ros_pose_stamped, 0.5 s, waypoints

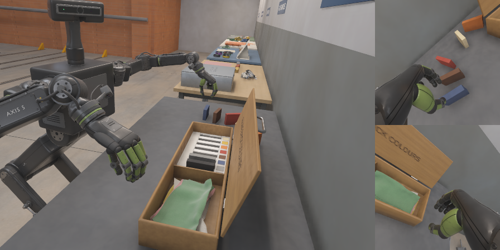R 483 -384 1010, 16 0 -99, 99 0 16, 37, tips 15 21 124, 21 73 126, 4 73 125, -13 73 122, -28 75 110. L 426 566 940, 1 1 -100, -100 -8 -2, 34, tips 15 -22 124, 24 -72 125, 7 -71 125, -10 -40 66, -21 -39 59. Base. Camera 759 -832 1357, -27 88 -39, 94 33 7
right_pose: {position: {x: 0.4834, y: -0.3841, z: 1.0103}, orientation: {x: 0.706, y: 0.703, z: 0.057, w: 0.059}}
right_gripper: {position: 0.0371}
right_thumb: {thumb_x: 0.0147, thumb_y: 0.0208, thumb_z: 0.1245}
right_index: {index_x: 0.0209, index_y: 0.0730, index_z: 0.1256}
right_middle: {middle_x: 0.0044, middle_y: 0.0727, middle_z: 0.1252}
right_ring: {ring_x: -0.0125, ring_y: 0.0733, ring_z: 0.1215}
right_little: {little_x: -0.0278, little_y: 0.0753, little_z: 0.1095}
left_pose: {position: {x: 0.4262, y: 0.5663, z: 0.9403}, orientation: {x: -0.736, y: 0.677, z: -0.002, w: 0.009}}
left_gripper: {position: 0.0339}
left_thumb: {thumb_x: 0.0151, thumb_y: -0.0225, thumb_z: 0.1241}
left_index: {index_x: 0.0241, index_y: -0.0715, index_z: 0.1250}
left_middle: {middle_x: 0.0066, middle_y: -0.0712, middle_z: 0.1250}
left_ring: {ring_x: -0.0098, ring_y: -0.0399, ring_z: 0.0658}
left_little: {little_x: -0.0210, little_y: -0.0391, little_z: 0.0593}
base: {forward: 0.0000, left: 0.0000, turn_left: 0.000}

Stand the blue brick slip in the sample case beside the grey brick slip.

right_pose: {position: {x: 0.4838, y: -0.3845, z: 1.0099}, orientation: {x: 0.706, y: 0.703, z: 0.058, w: 0.059}}
right_gripper: {position: 0.0369}
right_thumb: {thumb_x: 0.0149, thumb_y: 0.0209, thumb_z: 0.1245}
right_index: {index_x: 0.0208, index_y: 0.0731, index_z: 0.1256}
right_middle: {middle_x: 0.0044, middle_y: 0.0727, middle_z: 0.1251}
right_little: {little_x: -0.0270, little_y: 0.0748, little_z: 0.1095}
left_pose: {position: {x: 0.4278, y: 0.5660, z: 0.9013}, orientation: {x: -0.736, y: 0.677, z: -0.002, w: 0.009}}
left_gripper: {position: 0.0306}
left_thumb: {thumb_x: 0.0151, thumb_y: -0.0275, thumb_z: 0.1240}
left_index: {index_x: 0.0241, index_y: -0.0708, index_z: 0.1249}
left_middle: {middle_x: 0.0066, middle_y: -0.0692, middle_z: 0.1250}
left_ring: {ring_x: -0.0099, ring_y: -0.0409, ring_z: 0.0652}
left_little: {little_x: -0.0207, little_y: -0.0391, little_z: 0.0592}
base: {forward: 0.0004, left: -0.0006, turn_left: 0.000}
